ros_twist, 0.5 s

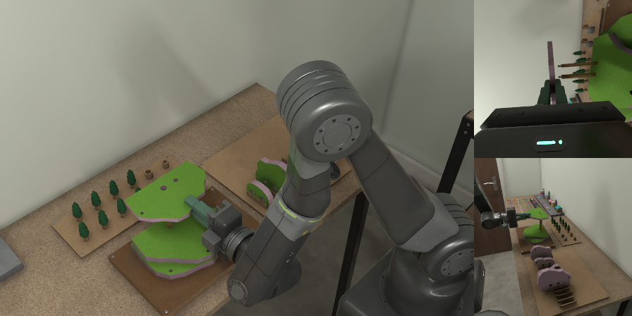R 454 257 156, 100 1 0, 0 0 -100, 9. Base. Camera -143 697 972, 53 -50 -68, -69 -72 -1

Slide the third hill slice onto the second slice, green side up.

twist: {linear: {x: 0.001, y: 0.000, z: -0.038}, angular: {x: 0.01, y: -0.01, z: -0.03}}
gripper: {position: 0.007}
cmd_vel: {linear: {x: 0.000, y: 0.000}, angular: {z: 0.000}}
